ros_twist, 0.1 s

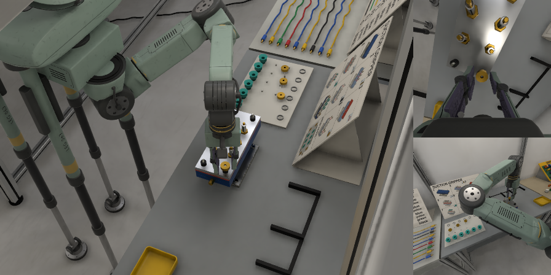R 614 -25 967, 0 0 -100, 88 48 0, 32. Base. Camera 1073 -720 2029, -39 53 -75, 85 52 -8

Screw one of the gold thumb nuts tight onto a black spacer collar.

twist: {linear: {x: -0.003, y: 0.001, z: 0.003}, angular: {x: 0.00, y: -0.04, z: 1.98}}
gripper: {position: 0.032}
cmd_vel: {linear: {x: 0.000, y: 0.000}, angular: {z: 0.00}}
